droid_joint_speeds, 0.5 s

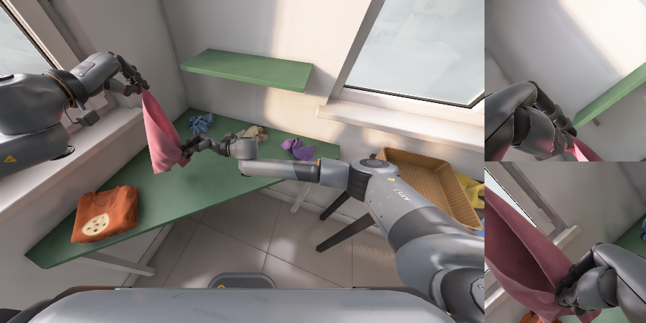R joints 59 32 -82 86 13 15 132, 516 204 985, -47 86 -21, 88 48 1, 0, tips 16 48 123, 24 55 126, 6 50 125, -13 48 121. L joints -51 96 47 132 12 -13 86, 544 264 1206, 65 -23 -72, -68 25 -69, 0, tips 16 -43 123, 24 -51 125, 6 -50 126, -13 -47 121. Torso joints 657. Base. Head 0 50. Camera 127 0 1407, 64 0 -77, 0 -100 0

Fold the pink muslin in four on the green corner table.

[-0.33, 0.16, 0.29, 0.58, -0.29, -0.80, -0.12, 1.00, 0.000, 0.000, 0.000, 0.000, 0.000, 0.000, 0.000, 0.000, 0.000, 0.000, 0.000, 0.000, 0.20, 0.13, -0.24, -0.19, -0.04, 0.30, 0.04, 1.00, 0.000, 0.000, 0.000, 0.000, 0.000, 0.000, 0.000, 0.000, 0.000, 0.000, 0.000, 0.000, 0.000, 0.000, 0.000, 0.000, 0.00, 0.00]
